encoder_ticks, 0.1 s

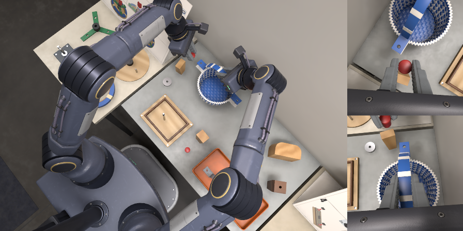R joints -14 60 9 48 7 68 106, 622 71 995, -1 57 -82, 100 1 0, 17. L joints -23 42 -44 76 35 64 92, 592 195 987, 19 -36 -91, -88 -47 0, 20. Torso joints 498. Base. Camera 280 -59 1805, 14 15 -98, 75 -66 0
1886,2730,2152,2598,2125,2817,3253,17,1785,2528,1548,2911,2448,2772,3099,20,498,0,0,2048

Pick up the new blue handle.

1888,2733,2152,2600,2126,2812,3250,0,1785,2529,1549,2911,2448,2772,3099,0,498,0,0,2048
